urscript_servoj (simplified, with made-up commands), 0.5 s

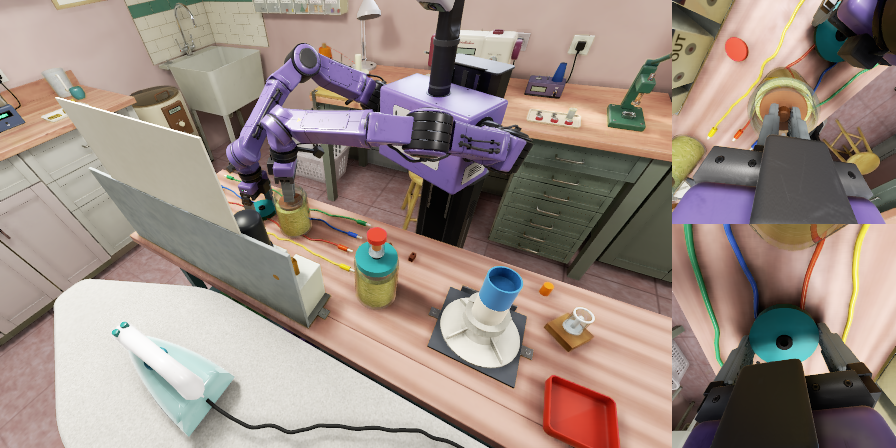R joints 129 18 24 79 -16 -70 -81, 588 -226 867, 0 0 -100, 84 54 0, 90. L joints 118 -4 69 61 -27 -97 52, 538 -85 980, 7 -5 -100, -60 -80 0, 17. Torso joints 656. Camera 798 569 1508, -38 -62 -69, -81 59 -8
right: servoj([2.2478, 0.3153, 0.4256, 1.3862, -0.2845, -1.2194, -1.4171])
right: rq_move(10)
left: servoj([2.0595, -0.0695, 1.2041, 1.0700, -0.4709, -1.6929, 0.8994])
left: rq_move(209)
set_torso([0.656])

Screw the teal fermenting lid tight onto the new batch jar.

right: servoj([2.2453, 0.3152, 0.4245, 1.3883, -0.2899, -1.2104, -1.4187])
right: rq_move(37)
left: servoj([2.0587, -0.0704, 1.2040, 1.0680, -0.4706, -1.6934, 0.8987])
left: rq_move(168)
